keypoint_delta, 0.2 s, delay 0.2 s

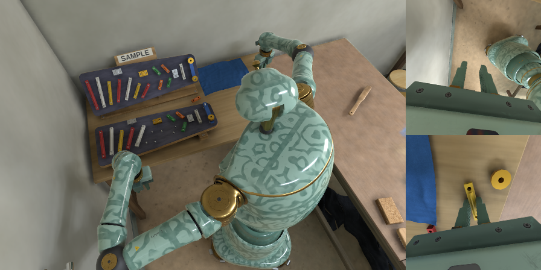R 295 1106 1166, 0 100 0, 80 0 60, 14. L -279 948 378, 0 100 0, 95 0 30, 27. Base. Camera 1120, -4 84 54, 100 5 0

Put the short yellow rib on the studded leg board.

R500479500510500509489500493 L500500500 B500500500
